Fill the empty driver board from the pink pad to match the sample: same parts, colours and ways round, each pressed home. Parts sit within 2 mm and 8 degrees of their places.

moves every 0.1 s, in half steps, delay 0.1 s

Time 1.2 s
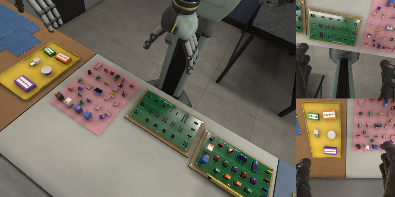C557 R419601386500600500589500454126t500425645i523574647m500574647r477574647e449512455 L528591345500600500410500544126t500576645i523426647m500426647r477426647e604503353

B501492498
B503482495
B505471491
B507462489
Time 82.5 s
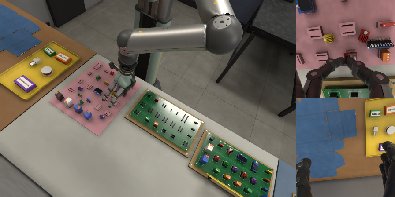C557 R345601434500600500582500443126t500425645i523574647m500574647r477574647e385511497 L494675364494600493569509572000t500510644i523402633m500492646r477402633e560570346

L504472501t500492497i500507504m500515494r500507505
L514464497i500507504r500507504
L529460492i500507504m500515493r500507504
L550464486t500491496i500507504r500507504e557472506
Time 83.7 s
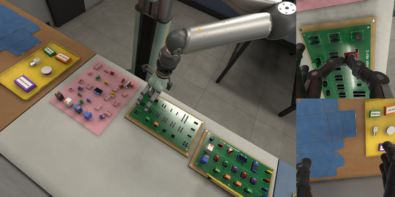C557 R346600434500600500582500443126t500425645i523574647m500574647r477574647e385512497 L529663353493600493568510572001t500510645i523421645m500492647r477421645e604564362

L548514487500498497500
L528516493
L513516498
L504512501
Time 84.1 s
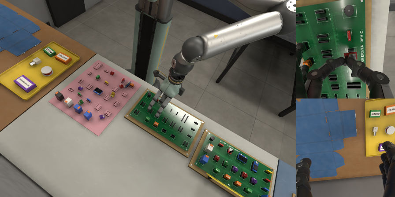C557 R346600434500600500582500443126t500425645i523574647m500574647r477574647e385512497 L541665349494600493568509573001t500510645i523421645m500492647r477421645e612565369

hold
hold
hold
L500498500499502501500
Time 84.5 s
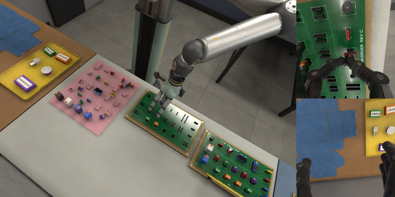C557 R345601434500600500582500443126t500425645i523574647m500574647r477574647e385512497 L542668349494600493568509573001t500510645i523421645m500492647r477421645e612565369

L500500500497502503500
L501504501497502503500
L501506501
L501508501
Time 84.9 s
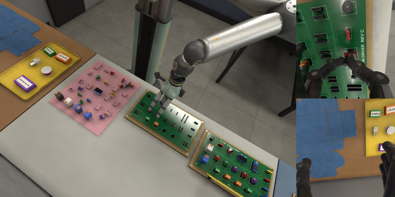C557 R345601434500600500582500443126t500425645i523574647m500574647r477574647e385512497 L542668349493599492569511572001t500510645i523421645m500492647r477421645e613565369

L501510501
L503512503t500490495i500501500m500516492
L503514503t500488494m500520490
L503516503t500485493m500525487
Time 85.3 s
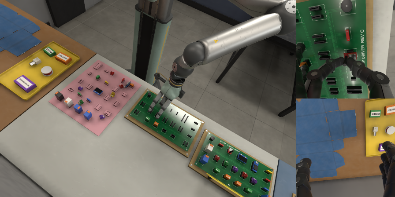C557 R345601434500600500582500443126t500425645i523574647m500574647r477574647e385512497 L542670349493599492569511572001t500510644i523421645m500491647r477421645e613566369

L503518503t500484492m500528484
L503518503t500481490m500532480
L504522501
L501500499t500482491
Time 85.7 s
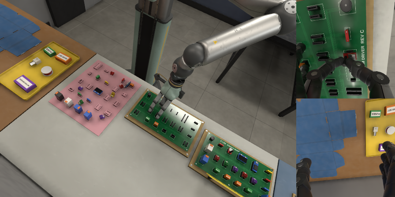C557 R345601434500600500582500443126t500425645i523574647m500574647r477574647e385512497 L543671349493599492569511572000t500508643i523422645m500491647r477421645e613566369

L500498500
hold
hold
hold
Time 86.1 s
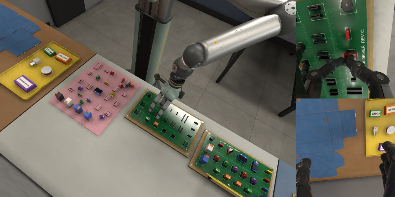C557 R345601434500600500582500443126t500425645i523574647m500574647r477574647e385512497 L543671349493599492569511572000t500509643i523422645m500492646r477421645e613566369

hold
L500502503t500486493m500524487
Lt500495498m500509497
Lt500501500m500500501
Lm500499500
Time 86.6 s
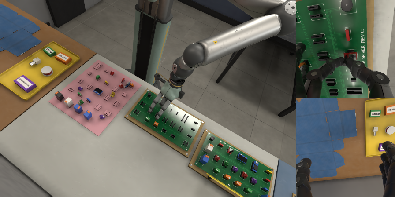C557 R345601434500600500582500443126t500425645i523574647m500574647r477574647e385512497 L543671349493599492569511572000t500509643i523422645m500492646r477421645e613566369

L500500503t500501500
L500498503t500502500m500500499
L501494501t500504500m500498499
L501486501t500505500m500497499
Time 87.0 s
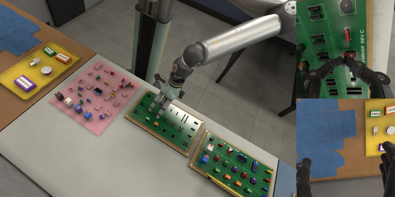C557 R345601434500600500582500443126t500425645i523574647m500574647r477574647e385512497 L542671349493599492569511572003t500510643i523422645m500489647r477421645e613566369

L500476503
L500468503t500502501i500494497m500497500r500494497
L501466501t500501501i500487493r500486492
L500468500t500501501i500486492r500486492
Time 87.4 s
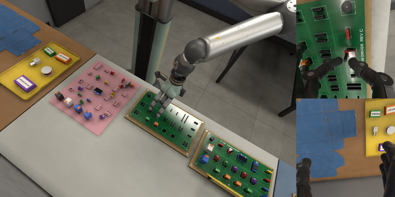C557 R345601434500600500582500443126t500425645i523574647m500574647r477574647e385512497 L543666349493599492569511572010t500514643i523421644m500486646r477421645e614565370

L500480500t500501501i500487492r500487491
Lt500501501i500489492r500489492
Li500491494r500490492
Lt500501500i500493495
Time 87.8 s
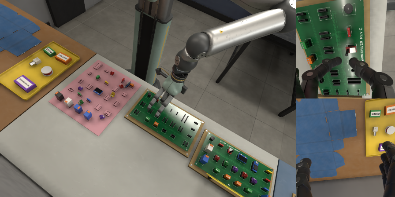C557 R345601434500600500582500443126t500425645i523574647m500574647r477574647e385512497 L542662349493599492569511572013t500516645i523406635m500485646r477405635e615565371

Lt500501500i500496497
Lt500509503m500491503
Lt500525506i500499499m500472506
Lt500548503i500498498m500454503r500498498
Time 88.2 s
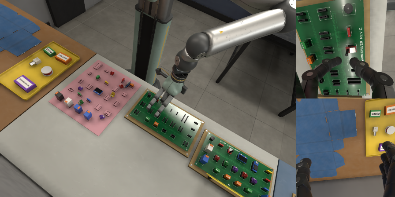C557 R345601434500600500582500443126t500425645i523574647m500574647r477574647e385512497 L543662349493599492569511572016t500517645i523399631m500484647r477399631e615565371

Lt500549499m500450497
Lt500540495
Li500497497m500481495
Lt500512496
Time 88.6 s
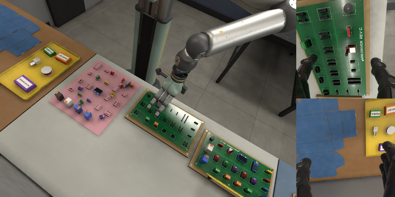C557 R345601434500600500582500443126t500425645i523574647m500574647r477574647e385512497 L543662349493599492569511572113t500564649i523399631m500433649r477399631e615565371

hold
L500498503500504500500t500501499i500498498m500501500r500498498
L495494506502520504500t500496499m500505500
L489492512502540507500t500493499m500509500
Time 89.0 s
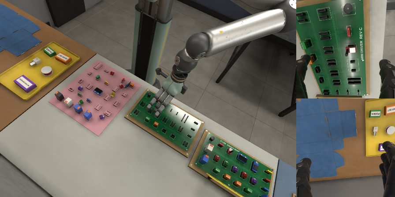C557 R345601434500600500582500443126t500425645i523574647m500574647r477574647e385512497 L542662349493599492570511571126t500574646i523399631m500427647r477399631e615565371

L481492518502560513500t500490499m500510499r500498498
L471494523502576515500t500490499m500511499
L460496529499584516500t500491500m500510500
L452498535498586517500t500493500m500511500
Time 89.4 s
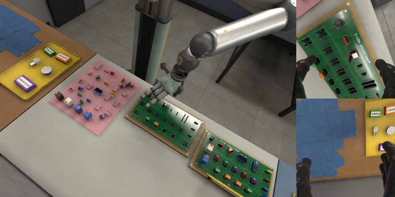C557 R345601434500600500582500443126t500425645i523574647m500574647r477574647e385512497 L539661352484599498589515544111t500566645i523400632m500437647r477400631e617565374

L447498541497586519500t500494500m500511500
L447498541492582520500t500494500m500512500
L445500542491582522500t500493500m500512495e478496474
L444500544490584523500t500492500m500512491
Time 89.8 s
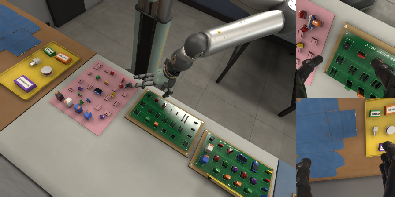C557 R345601434500600500582500443126t500425645i523574647m500574647r477574647e385512497 L528661359474596509594528482090t500558645i523400632m500450646r477400631e614565370

L445498539487580523500t500491500m500506494
L447502541486580525500t500491498m500504493
L445506542483582525500t500491494m500503494
L445510542480580525500t500491492
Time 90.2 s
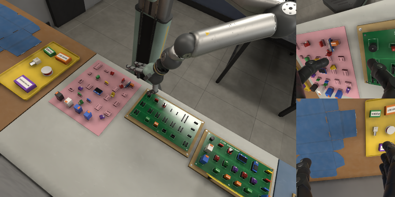C557 R345601434500600500582500443126t500425645i523574647m500574647r477574647e385511497 L514661370466592521554537424068t500549645i523400632m500463639r477400631e607565364

L447518541477578528500t500492491e453506468
L452528538476578529500t500495493
L464536527473576530500t500497495
L477540519474572528500t500498497
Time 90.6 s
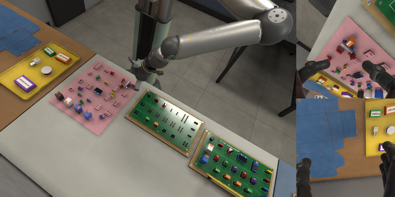C557 R345601434500600500582500443126t500425645i523574647m500574647r477574647e385511497 L502665378463589527493526404054t500538636i523400632m500466634r477400631e596568357

L491536510477560525500t500500503i500498498m500505499r500498498
L497530506481546521500t500502502m500499500
L503520503489524512500t500499500m500501500
L503512503t500499497i500496496m500498501r500496496
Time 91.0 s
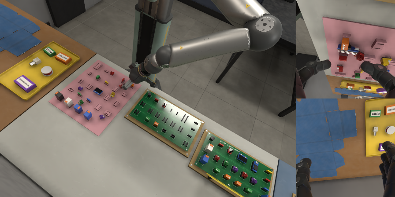C557 R345601434500600500582500443126t500425645i523574647m500574647r477574647e385511497 L499673381460587530451507413051t500536634i523400632m500468633r477400632e592572355

L501506501i500496496m500499500r500496496
hold
Lr500497498
hold
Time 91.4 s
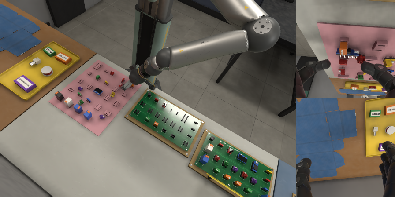C557 R345601434500600500582500443126t500425645i523574647m500574647r477574647e385511497 L499675381459586530445503417052t500536633i523401632m500466634r477400632e592573355

Lr500497497
L501502501499502499500
L499508501r500499499e485498492
L497510503
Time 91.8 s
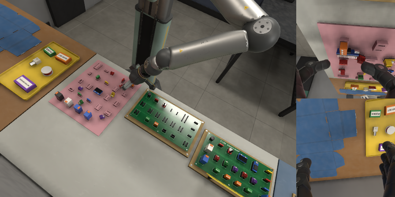C557 R345601434500600500582500443126t500425645i523574647m500574647r477574647e385511497 L499675381460586530445503417052t500536632i523401632m500466633r477398630e592573355

L499510501501500499500
L501510501
L501510501
L501510501500502500500
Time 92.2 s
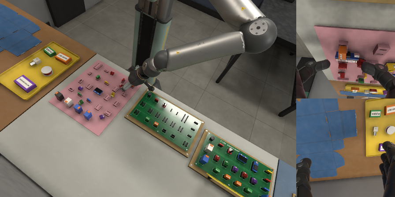C557 R345601434500600500582500443126t500425645i523574647m500574647r477574647e385511497 L498678381461587530444504417052t500536632i523401632m500466633r477397629e589573354

L501510501
L501510501
L501510501
hold
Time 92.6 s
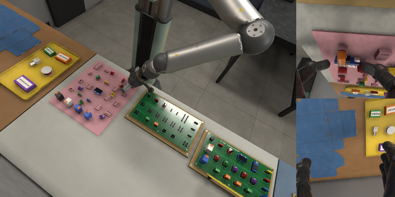C557 R345601434500600500582500443126t500425645i523574647m500574647r477574647e385511497 L498680381461587531443504418052t500536632i523401632m500466633r477397629e588574354

hold
hold
L500498503
hold
hold
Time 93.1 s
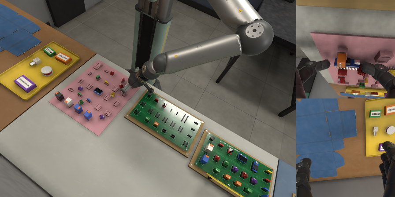C557 R345601434500600500582500443126t500425645i523574647m500574647r477574647e385511497 L498681381461587531443504418052t500536632i523401632m500466633r477397629e588575354

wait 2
Lt500498498i500497497m500502498
Lt500495497m500505497
Lt500491497m500508497
Lt500500501m500501500
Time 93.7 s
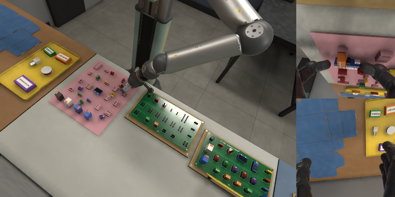C557 R345601434500600500582500443126t500425645i523574647m500574647r477574647e385511497 L498681381461587531443504418049t500534631i523401633m500468632r477397629e588575353

Lt500499498i500497497m500503498r500502502
Lt500497498i500500499m500507497r500506505
Lt500493496i500503502m500512494r500506505
Lt500490497i500505504m500513496r500506505
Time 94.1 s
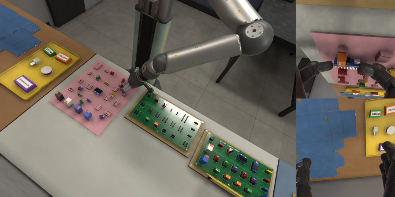C557 R345601434500600500582500443126t500425645i523574647m500574647r477574647e385511497 L498681381461587531443504418042t500531629i523402633m500472630r477398629e588575353

Li500504503r500506505
Li500502502m500510498r500506505
Li500502501r500507505
Lr500506504
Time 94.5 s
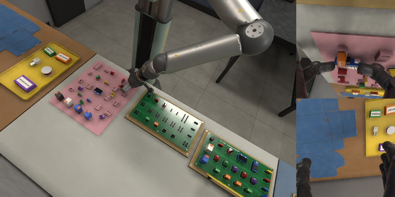C557 R345601434500600500582500443126t500425645i523574647m500574647r477574647e385511497 L498681381461587531443504418037t500529629i523409639m500475629r477405636e588575353

Li500502501
Li500504502r500504502
L500500503i500505503r500504502
L500498503i500505503r500504502
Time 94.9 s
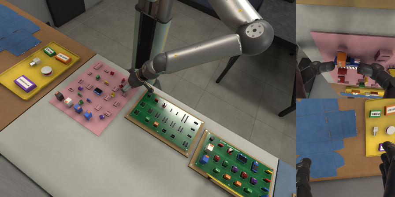C557 R345601434500600500582500443126t500425645i523574647m500574647r477574647e385511497 L498681381461587531443504418037t500529629i523412640m500475629r477412640e588574353

L501494501i500505503r500505502
L501490501
L501486501i500502501m500512495r500505502
L501482501t500494498m500510496r500504502
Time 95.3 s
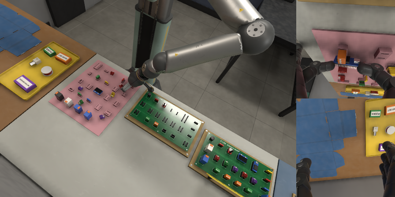C557 R345601434500600500582500443126t500425645i523574647m500574647r477574647e385511497 L498680381461587531443504418036t500528629i523417643m500474630r477418643e588574354

L500480503t500496499i500501500m500506498r500504502
L500482503t500497499m500505498r500502501
L500488500r500499500
Li500501500
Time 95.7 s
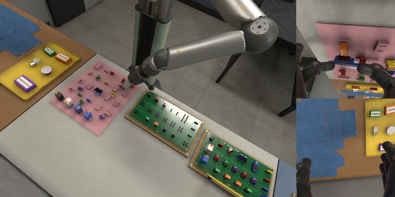C557 R345601434500600500582500443126t500425645i523574647m500574647r477574647e385511497 L498676381461587531444504418036t500528629i523419644m500474630r477422645e590573354

Lr500498499
hold
Li500493496r500494497
Li500492496r500492496
Li500492496r500492496
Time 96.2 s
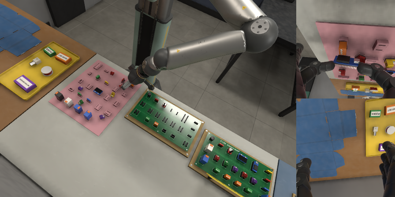C557 R345601434500600500582500443126t500425645i523574647m500574647r477574647e385511497 L498676381461587531443504418036t500528629i523417643m500474630r477418643e590572354

Li500492495r500492495
Li500493495r500492495
Li500493495r500493495
Li500493495r500493495
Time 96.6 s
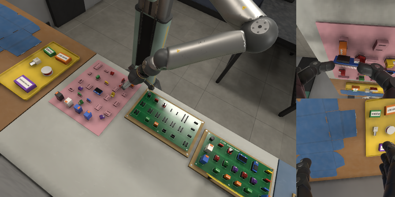C557 R345601434500600500582500443126t500425645i523574647m500574647r477574647e385511497 L498676381461587531443504418036t500528629i523408637m500474630r477408638e590572354

Li500493495r500495496
hold
hold
L501498501
L501496501
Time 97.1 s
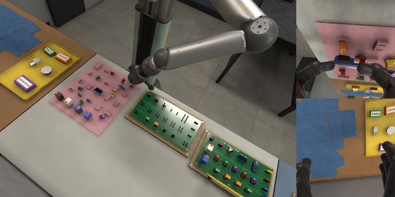C557 R345601434500600500582500443126t500425645i523574647m500574647r477574647e385511497 L498676381461587531443504418036t500528629i523400632m500474630r477402633e590572354

L501494501
L501490501
L501488501
L500486503500498500500
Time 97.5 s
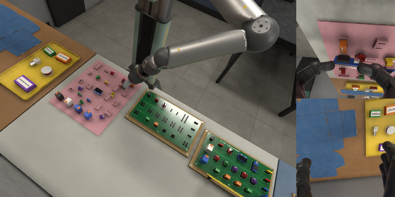C557 R345601434500600500582500443126t500425645i523574647m500574647r477574647e385511497 L498674381461587531443504418036t500528629i523400632m500474630r477402633e590572354

L499482504506484505500
L500480506513470509500
L500480508520454510500
L499482510529442510500
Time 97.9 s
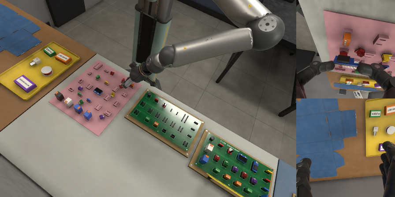C557 R345601434500600500582500443126t500425645i523574647m500574647r477574647e385511497 L497671382453583530457508410036t500528629i523400632m500474630r477402633e595572357

L496486513533438508500
L492488515534438507500
L489490517537440504500e522506517
L489494517537442501500e513504509
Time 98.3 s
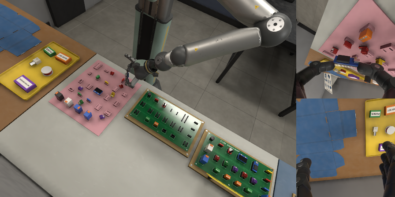C557 R345600434500600500582500443126t500425645i523574647m500574647r477574647e385511497 L496668384438574524495527404036t500528629i523400632m500474630r477402633e606573364

L491496519540442498500e506506505
L491498519542444495500
L489498517543446491500
L489500517546448488500
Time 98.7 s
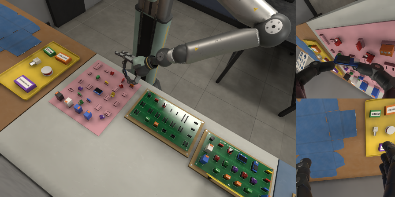C557 R345601434500600500582500443126t500425645i523574647m500574647r477574647e385511497 L493667388430569516539557427036t500528629i523400632m500474630r477402633e607575365

L488502519548452487500
L488506519549454485500
L489508515552454482500
L491510513554458479500
